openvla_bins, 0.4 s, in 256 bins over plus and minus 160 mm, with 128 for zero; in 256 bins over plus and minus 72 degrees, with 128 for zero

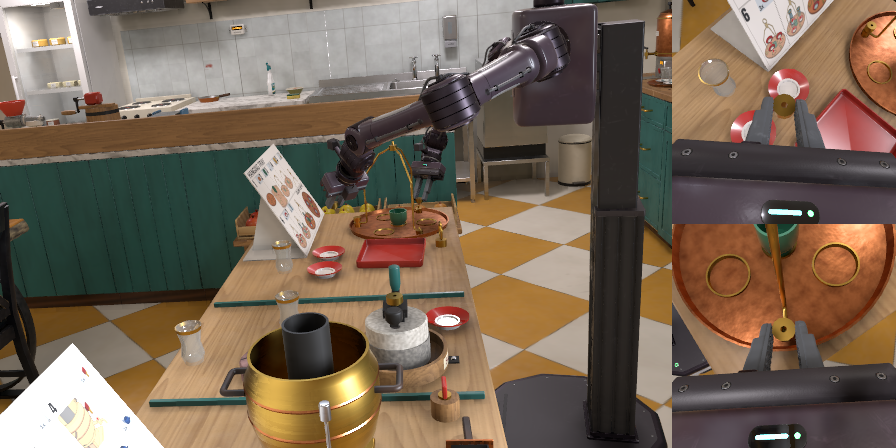R 283 -91 2171, -29 93 -22, -80 -11 59, 23. L -3 -57 1704, -26 51 82, 88 -23 42, 22. Base. Camera 651, -10 -95 -30

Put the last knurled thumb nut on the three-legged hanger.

126 134 126 128 128 128 31 128 128 128 128 128 128 31 128 128 128
